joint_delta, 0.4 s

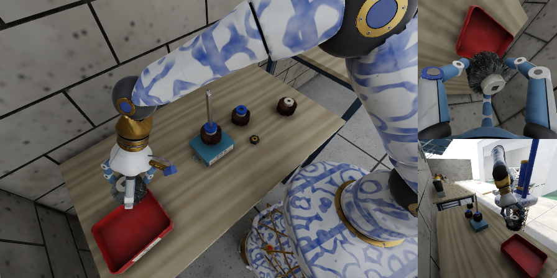R joints -29 41 34 84 -1 44 -53, 356 516 214, -13 42 -90, -26 86 44, 74, tips 0 -45 146, 39 21 146, -40 22 146. Torso joints 504. Base. Camera 114 390 669, 52 -20 -83, -42 -90 -5

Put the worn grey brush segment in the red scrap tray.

R379621461384453485538485t500514497i480492495m522490494 B500500500
